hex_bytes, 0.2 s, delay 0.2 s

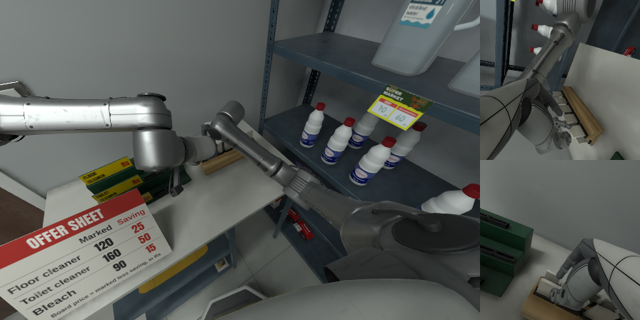R -145 517 564, -22 97 -14, -55 0 84, 9, tips 16 33 134, 17 69 135, 7 47 81, -11 43 72. L -126 410 386, -32 80 51, -87 -3 -50, 20, tips 14 -25 134, 17 -76 136, 7 -47 81, -11 -43 71. Base. Camera 657, 0 73 68, 100 0 0

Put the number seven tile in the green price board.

7F77F6816800800800FD980F83C7FD80E7D67F8800800800800800800800800800800800800CFD800800800800800800800800800800800800800800800
